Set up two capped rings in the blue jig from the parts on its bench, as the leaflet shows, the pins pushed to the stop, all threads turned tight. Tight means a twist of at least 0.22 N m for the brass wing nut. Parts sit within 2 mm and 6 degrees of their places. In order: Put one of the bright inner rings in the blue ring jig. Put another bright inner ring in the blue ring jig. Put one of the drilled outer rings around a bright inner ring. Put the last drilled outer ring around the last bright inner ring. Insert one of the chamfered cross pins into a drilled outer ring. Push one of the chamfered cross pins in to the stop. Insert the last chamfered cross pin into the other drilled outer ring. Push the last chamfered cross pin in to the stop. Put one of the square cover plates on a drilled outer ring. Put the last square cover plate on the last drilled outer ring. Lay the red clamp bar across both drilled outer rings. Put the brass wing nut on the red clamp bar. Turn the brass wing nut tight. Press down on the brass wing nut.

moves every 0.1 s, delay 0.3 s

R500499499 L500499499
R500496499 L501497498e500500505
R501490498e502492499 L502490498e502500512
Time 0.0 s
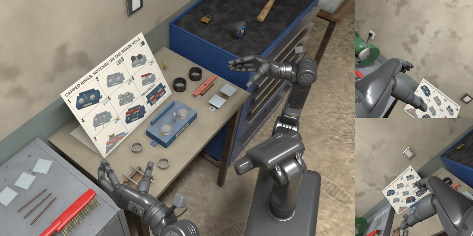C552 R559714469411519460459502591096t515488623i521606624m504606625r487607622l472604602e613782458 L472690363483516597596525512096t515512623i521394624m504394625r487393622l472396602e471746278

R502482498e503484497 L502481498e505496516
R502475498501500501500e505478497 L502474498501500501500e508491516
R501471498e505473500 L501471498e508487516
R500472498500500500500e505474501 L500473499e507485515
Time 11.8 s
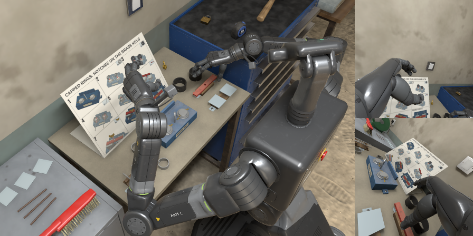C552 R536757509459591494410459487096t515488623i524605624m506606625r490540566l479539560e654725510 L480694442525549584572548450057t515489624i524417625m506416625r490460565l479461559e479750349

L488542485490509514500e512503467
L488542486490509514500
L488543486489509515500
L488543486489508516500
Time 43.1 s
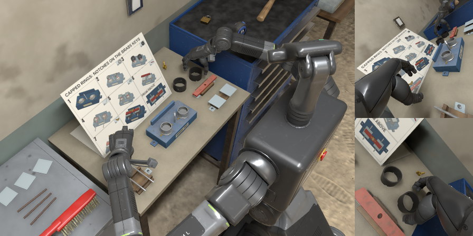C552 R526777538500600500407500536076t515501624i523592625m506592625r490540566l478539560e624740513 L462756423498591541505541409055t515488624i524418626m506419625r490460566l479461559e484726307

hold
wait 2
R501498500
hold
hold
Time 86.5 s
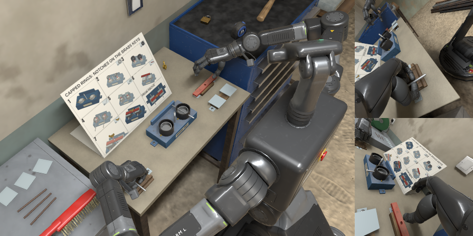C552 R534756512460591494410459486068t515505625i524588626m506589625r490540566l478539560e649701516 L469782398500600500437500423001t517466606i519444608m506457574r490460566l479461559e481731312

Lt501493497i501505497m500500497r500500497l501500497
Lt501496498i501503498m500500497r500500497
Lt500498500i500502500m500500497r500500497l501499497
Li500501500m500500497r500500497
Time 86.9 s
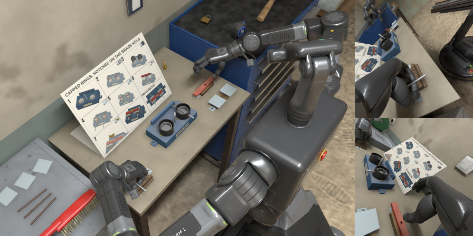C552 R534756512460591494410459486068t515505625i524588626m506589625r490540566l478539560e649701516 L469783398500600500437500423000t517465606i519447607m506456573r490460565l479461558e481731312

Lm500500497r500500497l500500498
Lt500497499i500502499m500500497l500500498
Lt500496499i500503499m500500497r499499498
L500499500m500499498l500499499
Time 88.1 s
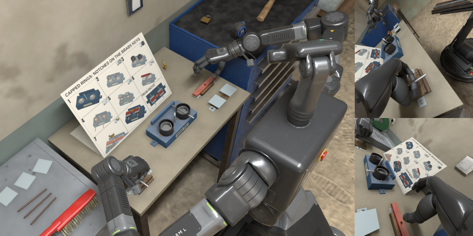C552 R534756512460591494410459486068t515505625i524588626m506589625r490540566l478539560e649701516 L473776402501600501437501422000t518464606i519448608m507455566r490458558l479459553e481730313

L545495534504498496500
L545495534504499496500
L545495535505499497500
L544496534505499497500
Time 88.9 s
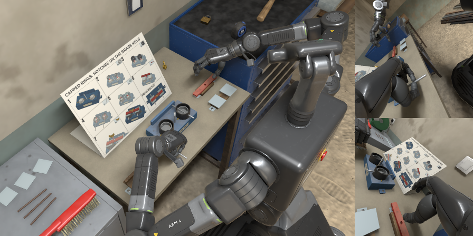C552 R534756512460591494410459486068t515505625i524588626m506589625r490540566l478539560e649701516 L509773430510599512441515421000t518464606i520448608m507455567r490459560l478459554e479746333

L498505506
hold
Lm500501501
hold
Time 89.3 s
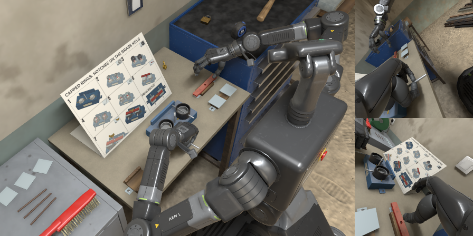C552 R534756512460591494410459486068t515505625i524588626m506589625r490540566l478539560e649701516 L516774437512598514442519421000t517464606i519448608m507455567r490459560l478459554e480750339

hold
hold
L499499499
hold
L499499498
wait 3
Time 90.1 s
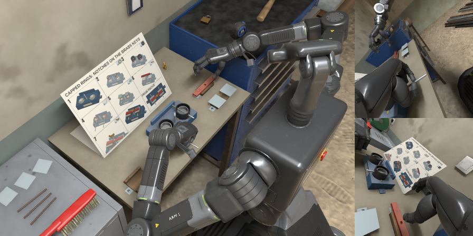C552 R534756512460591494410459486068t515505625i524588626m506589625r490540566l478539560e649701516 L516774437512598515442519421000t517464606i519448608m507456568r490459560l478459554e480750339

L499499500500502501500
L499499500501504501500
L499498500501504501500
L499498500501504501500
L497498501
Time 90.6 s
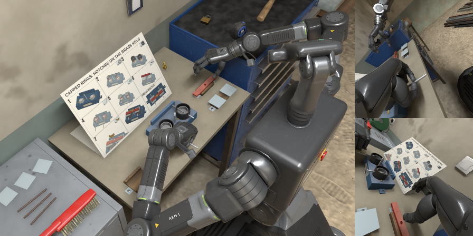C552 R534756512460591494410459486068t515505625i524588626m506589625r490540566l478539560e649701516 L516774437511598515440519422000t517464606i519448608m507456568r490459560l478459554e480750340

L496499502
hold
hold
hold
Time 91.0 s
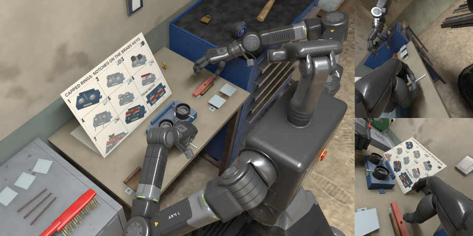C552 R534756512460591494410459486068t515505625i524588626m506589625r490540566l478539560e649701516 L515774438511598515437519425000t517464606i519448608m507456568r490459560l478459554e480750341

L497500501
L495500503
L494500504
L494499504
hold
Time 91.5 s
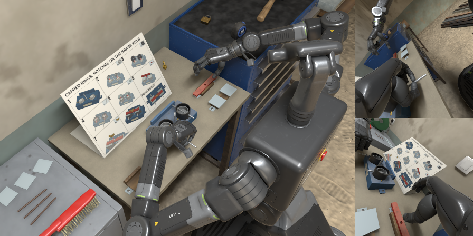C552 R534756512460591494410459486068t515505625i524588626m506589625r490540566l478539560e649701516 L514774439511598515437519425000t517464606i519448608m507456568r490459560l478459554e480750341

hold
hold
hold
hold
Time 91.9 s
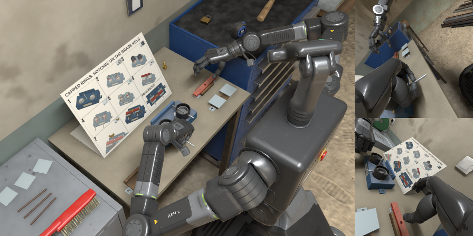C552 R534756512460591494410459486068t515505625i524588626m506589625r490540566l478539560e649701516 L512774440511598515437519425000t517464606i519448608m507456568r490459560l478459554e479750343

L497499502
L493499505
L490499507
L490499507
L489499508
L489499508
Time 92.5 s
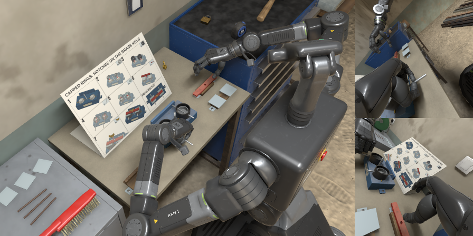C552 R534756512460591494410459486068t515505625i524588626m506589625r490540566l478539560e649701516 L511774442511598515437519425000t517464606i519448608m507456568r490459560l478459554e479750344

L489500508
L490500507
L491499506
L492499505
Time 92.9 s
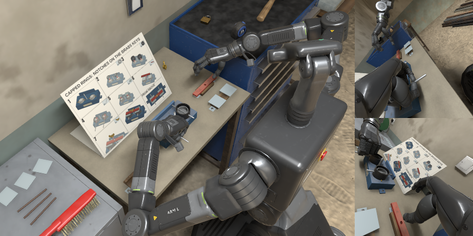C552 R534756512460591494410459486068t515505625i524588626m506589625r490540566l478539560e649701516 L506774445511598515437519425000t517464606i519448608m507456568r490459560l478459554e478749347

hold
hold
hold
hold
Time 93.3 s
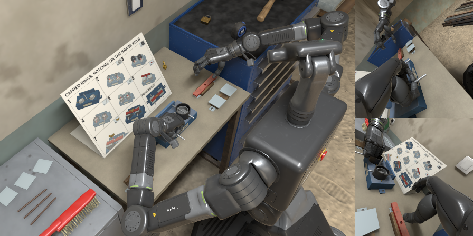C552 R534756512460591494410459486068t515505625i524588626m506589625r490540566l478539560e649701516 L503774448511598515437519425000t517464606i519448608m507456568r490459560l478459554e478749350

hold
Lt500499500i500502499
Lt501500500i500501500
Lt500501500i500499500
Lt500502500i500498500
Lt500503500i500497500
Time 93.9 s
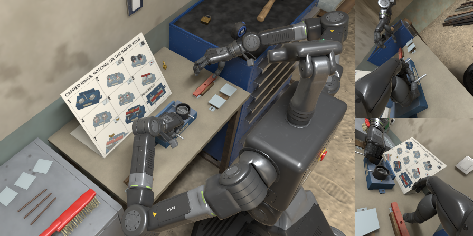C552 R534756512460591494410459486068t515505625i524588626m506589625r490540566l478539560e649701516 L503774448511598515437519425000t517464606i519448608m507456568r490459560l478459554e478749350

Lt500503500i500497500
Lt500507500i499490500m500500502r500500502l500500502
Lt500505501m500500505r500500503
Lt500502500i499493500m500500505r500500503
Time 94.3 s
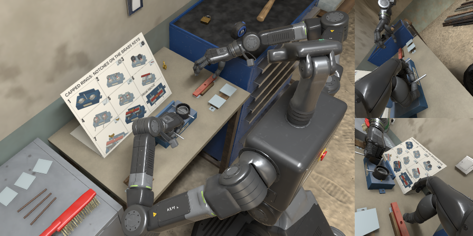C552 R534756512460591494410459486068t515505625i524588626m506589625r490540566l478539560e649701516 L503774448511598515437519425000t518466606i519446608m507456568r490459560l478459554e478749350

Lt500499500m500500504l500500502
Lr500500502
Lm499500502r500500502
Lm499500502l500500501
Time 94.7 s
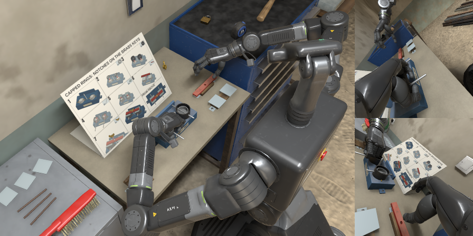C552 R534756512460591494410459486068t515505625i524588626m506589625r490540566l478539560e649701516 L503774448511598515437519425009t518471606i518436608m507457572r490459563l478459556e478749350

Lr500501501
Lm500499502r500501501
L500499499r500501501l501501501
L503498496l501502502
L507497492r500500501l501501501
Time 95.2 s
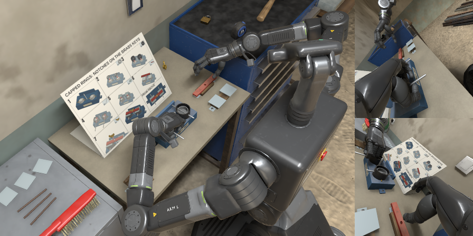C552 R534756512460591494410459486068t515505625i524588626m506589625r490540566l478539560e649701516 L503774448511598515437519425009t518470606i518436608m506457574r490459565l478459558e478749350

L513497487
L518498484m500500499
L520500482
L519501485
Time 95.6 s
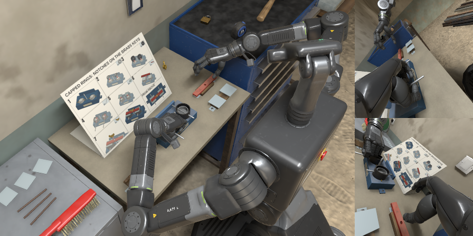C552 R534756512460591494410459486068t515505625i524588626m506589625r490540566l478539560e649701516 L506773446511598515437519425009t518470606i518436608m506456575r490460566l479461559e478749347

L516501493500500499500
L513501502
L509502507499499499500
L504501509499499499500
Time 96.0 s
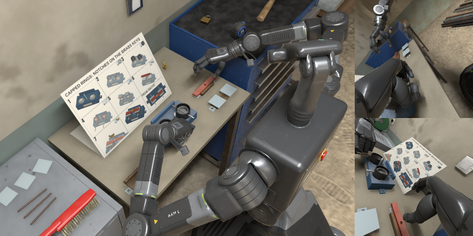C552 R534756512460591494410459486068t515505625i524588626m506589625r490540566l478539560e649701516 L513774440511598515437519425009t518470606i518436608m506456574r490460566l479461559e479750343

L497501509
L491500509
L487500509
L487499509
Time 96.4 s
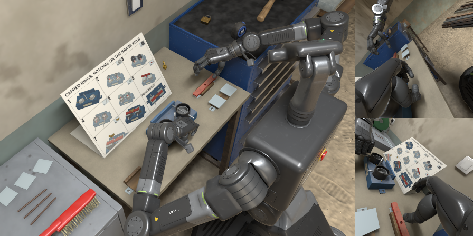C552 R534756512460591494410459486068t515505625i524588626m506589625r490540566l478539560e649701516 L515774444512598514438519424009t518470606i518436608m506456574r490460566l479461559e480751347

L488499508
L490499507
L492499505
L494499504
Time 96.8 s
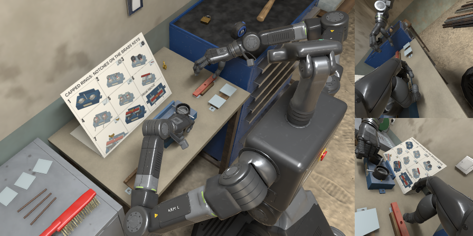C552 R534756512460591494410459486068t515505625i524588626m506589625r490540566l478539560e649701516 L510774448512598514438519424009t518470606i518436608m506456574r490460566l479461559e479751350

L496499502
hold
Lt498500500
Lt497500500
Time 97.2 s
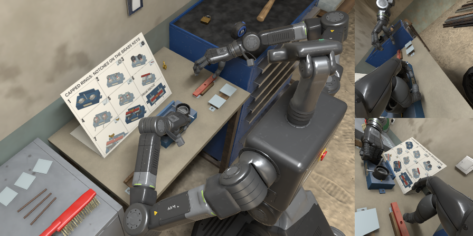C552 R534756512460591494410459486068t515505625i524588626m506589625r490540566l478539560e649701516 L508774449512598514438519424009t519470606i518436608m506456574r490460566l479461559e479751352

hold
R500501498500502499500 L501498497
R502502496499505497500 L505496492501499500500t496500500
R504502493499507495500 L503495488501497500500
R505502491499509495500e502496499 L494494487501495499500t499500500
R505503490499511495500e503502499 L486493488502494499500t501500500e499493481
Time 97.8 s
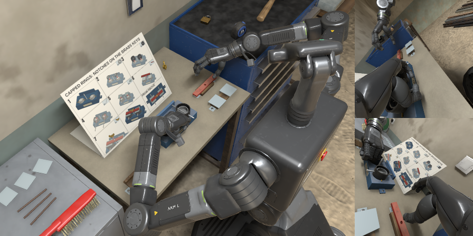C552 R535757512461592495409460488068t515505625i524588626m506589625r490540566l478539560e649700516 L509774449512598515438519424009t518470606i518436608m506456574r490460566l479461559e479751350

R506505490498513494500e503506498 L478491486503491499500
R507505489498516492500e500507499 L469487483504487499500
R508507488498518491500 L463488479505484498500t501500500
R507505488498518491500 L459486477506482498500
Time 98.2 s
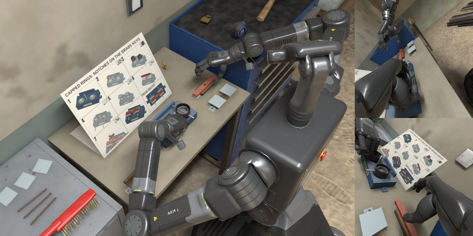C552 R537758509467594498406467501068t515505625i524588626m506589625r490540566l478539560e650700515 L506772445512598518444521420009t516470606i518436608m506456574r490460566l479461559e479748342

R507505488498518491500 L459485477506482498500
R508506488498517491500 L459485478505482498500
R508507488498518491500 L459485478505482498500
R508507488498518491500 L459485478505482498500
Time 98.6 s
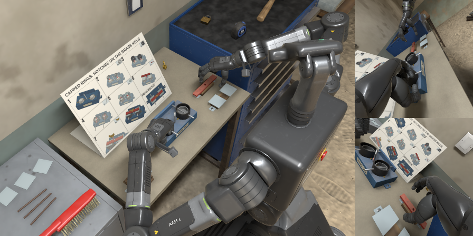C552 R541761504478598501405479525068t515505625i524588626m506589625r490540566l478539560e648702517 L490766437509596527464529411009t517470606i518436608m506456574r490460566l479461559e480743326

R508507489498517491500 L461486479505483499500
R508506490498515492500 L465487481505485499500
R506505492498512493500 L472489485504487499500
R505504494499509495500 L479492489503491499500
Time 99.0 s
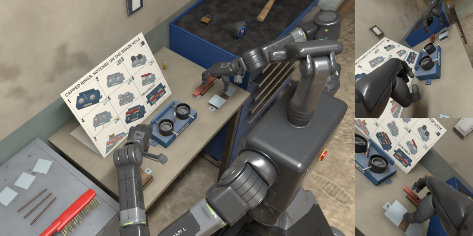C552 R544764499491600502413491548068t515505625i524588626m506589625r490540566l478539560e640702519 L473760428504593536488536407009t517470606i518436608m506456574r490460566l479461559e483735313

R503502496500506497500e488496503 L488496494501495500500
L495498498
L500499500500499500500
hold
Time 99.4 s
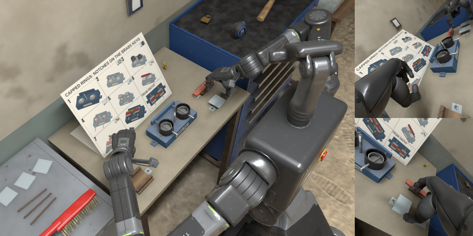C552 R547766496499600500421499562068t515505625i524588626m506589625r490540566l478539560e634702521 L463756423499591541503541409009t517470606i518436608m506456574r490460566l479461559e484730308

hold
hold
hold
L500500501
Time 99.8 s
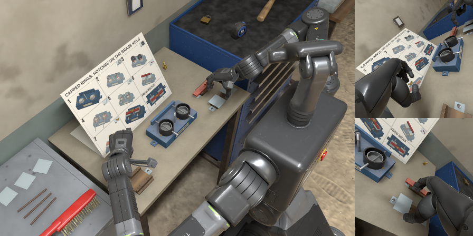C552 R547766496500600501422499563068t515505625i524588626m506589625r490540566l478539560e633701521 L462756423498591541505541409009t517470606i518436608m506456574r490460566l479461559e484730307

L501500501
hold
hold
R500501500
R500508501499500499500
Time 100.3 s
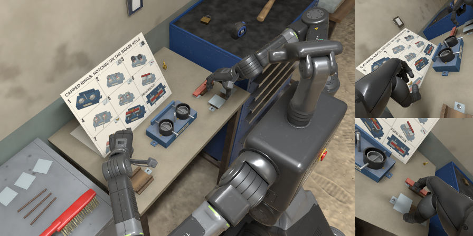C552 R547766496500600501422499563068t515505625i524588626m506589625r490540566l478539560e633701521 L462756423498591541505541409009t517470606i518436608m506456574r490460566l479461559e484730308

R500516501
R500520501 L500499501
R500520501
R500517501
R501515500
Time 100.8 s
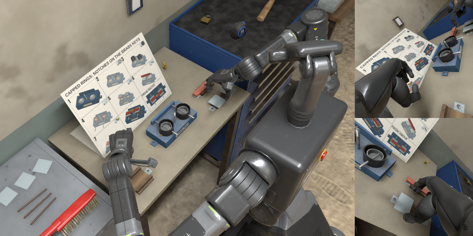C552 R547771496501600500422501563068t515505625i524588626m506589625r490540566l478539560e632704521 L462756423498591541505541409009t517470606i518436608m506456574r490460566l479461559e484730308

R501512499
R500511500
R500506500
R500502500
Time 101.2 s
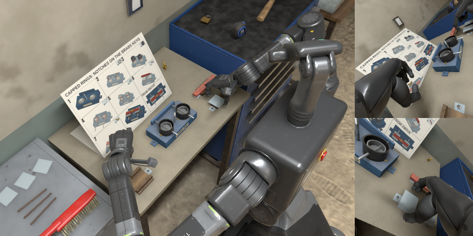C552 R547778496501600500422501563068t515505625i524588626m506589625r490540566l478539560e631707521 L462756423498591541505541409009t517470606i518436608m506456574r490460566l479461559e484730308

hold
hold
hold
hold
R501499501
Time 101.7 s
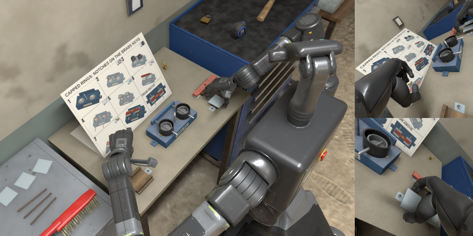C552 R547780496501600500422501563068t515505625i524588626m506589625r490540566l478539560e630708521 L462756423498591541504541409009t517470606i518436608m506456574r490460566l479461559e484730308

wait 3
Rt500504500i500495500m500495500
Rt500510500i500491500
Ri500496500m500495500
Rt500503500i500496500m500495500
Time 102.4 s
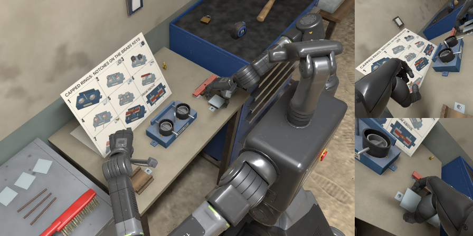C552 R547780497501600500422500563067t515506625i524587626m506588625r490540566l478539560e631708521 L462756423498591541504541409009t517470606i518436608m506456574r490460566l479461559e484730308

Rt500497500i500499500m500495500
Rt500501500i500497500m500499500
Rt500504500r500500498l501500498
Ri500498500m500500499r500500497
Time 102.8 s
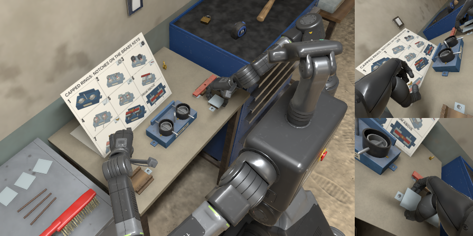C552 R547780497501600500422500563055t515511625i524581626m506581625r490540566l478539560e631708521 L462756423498591541504541409009t517470606i518436608m506456574r490460566l479461559e484730308

Ri500497500m500499500l500500497
Rr500500497
Rt500504499r500501498l500500498
R500498500i499497499r500501498
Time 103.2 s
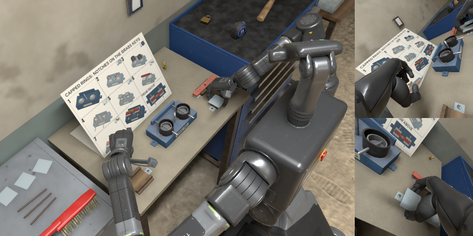C552 R547780497501600500422500563053t515512625i524580626m506581625r490540563l478540557e631708521 L462756423498591541504541409009t517470606i518436608m506456574r490460566l479461559e484730308

R500491500m500498499
R499483499
R495478496e495490501
R489477491e485488503
R479473484e468487503
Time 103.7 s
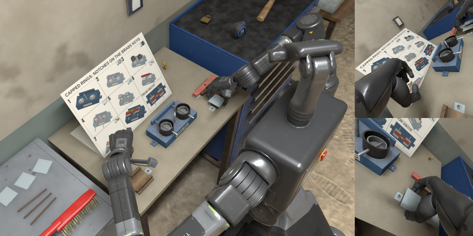C552 R547777496500600500422500563053t515512624i523580625m506581625r490541561l479540555e631706521 L462756423498591541504541409009t517470606i518436608m506456574r490460566l479461559e484730308

R470470477e455485503
R465467473
R464465471
R464464471
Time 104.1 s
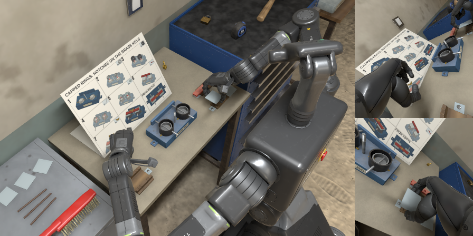C552 R539767491500600500422500563053t515512624i523580625m506580625r490541561l479540555e620701523 L462756423498591541504541409009t517470606i518436608m506456574r490460566l479461559e484730308

R464464470e447478488
R463466470e449476485
R462470470e451480481
R460481468e449489477
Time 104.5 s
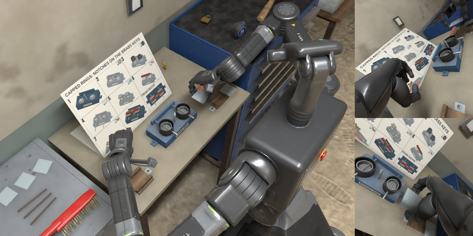C552 R524753479501600500422501563053t515512624i523580625m506580625r490541561l479540555e598694520 L462756423498591541505541409009t517470606i518436608m506456574r490460566l479461559e484730308

R459497466e448498474
R460516467e450508472
R464527471e458515475
R471531476e466519477 Le499497499
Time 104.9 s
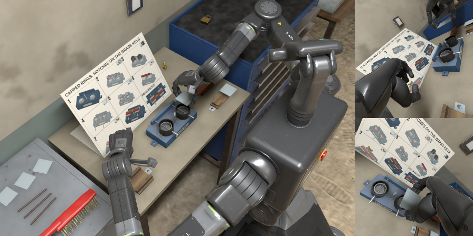C552 R508745466501600500422501563053t515512624i523580625m506580625r490541561l479540555e577688511 L462757423499591541505541409009t517470606i518436608m506456574r490460566l479461559e484730308

R479529482e475520482
R489523490e485515488
R497521496e494512496
R501511500
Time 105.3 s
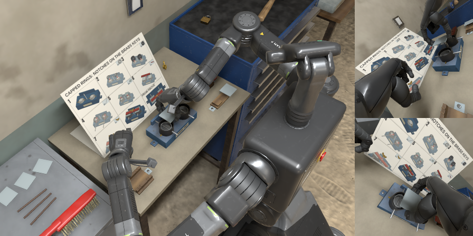C552 R495757456501600500422501563053t515512624i523580625m506580625r490541561l479540555e563695502 L462756423498591541505541409009t517470606i518436608m506456574r490460566l479461559e484730308

R502504501500500501500
hold
hold
hold
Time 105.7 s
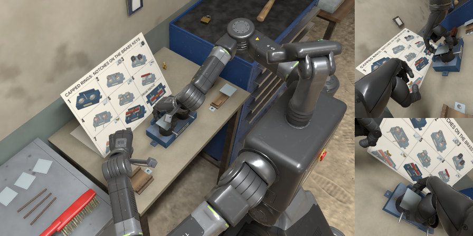C552 R493763455500600500422500563053t515512624i523580625m506580625r490541561l479540555e561698501 L462756423498591541505541409009t517470606i518436608m506456574r490460566l479461559e484730308

hold
hold
R502498500t501505500i500497500l500501499
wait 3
R502502500500501500500
R502504500
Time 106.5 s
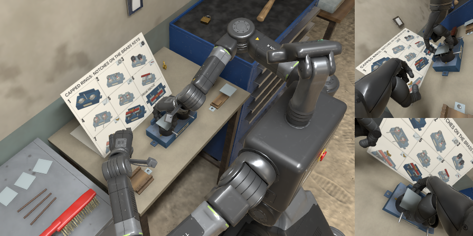C552 R494762455500600500422500563053t515512624i524580625m506581625r490541561l478540555e561698501 L462756423499591541505541409009t517470606i518436608m506456574r490460566l479461559e484730308

R501506499
R501504500
R501502500
hold
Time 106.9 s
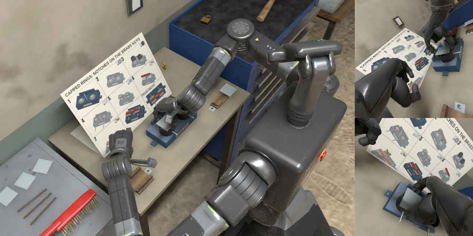C552 R494764455500600500423500563053t515512624i524580625m506581625r490541561l478541555e561699501 L462756423499591541505541409009t517470606i518436608m506456574r490460566l479461559e484729308

hold
Rt500503500i500498500m500499500
Rt500501500i500499500
Rt500499500i500501500m500501500
Rt500499500m500502500
Rt500498500i500502500m500503500
